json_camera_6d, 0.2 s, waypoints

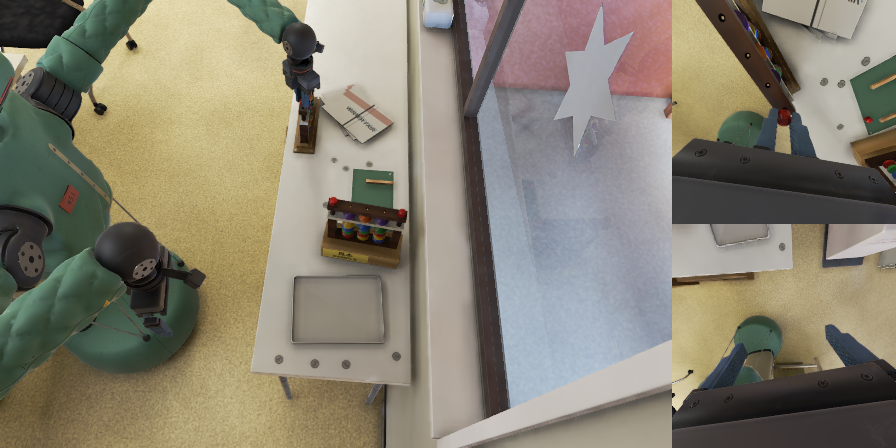R -314 143 872, -3 49 87, 10 87 -49, 110. L -99 -365 1373, -3 49 87, 66 66 -36, 18. Base. Camera 1221, 3 -49 -87
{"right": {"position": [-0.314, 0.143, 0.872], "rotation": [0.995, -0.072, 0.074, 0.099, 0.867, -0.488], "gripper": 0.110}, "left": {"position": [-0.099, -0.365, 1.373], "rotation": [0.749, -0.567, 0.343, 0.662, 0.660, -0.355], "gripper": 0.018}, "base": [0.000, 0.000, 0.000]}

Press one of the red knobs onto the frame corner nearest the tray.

{"right": {"position": [-0.314, 0.143, 0.872], "rotation": [0.995, -0.072, 0.074, 0.099, 0.867, -0.488], "gripper": 0.110}, "left": {"position": [-0.098, -0.361, 1.377], "rotation": [0.749, -0.567, 0.344, 0.662, 0.660, -0.355], "gripper": 0.000}, "base": [0.000, 0.000, 0.000]}
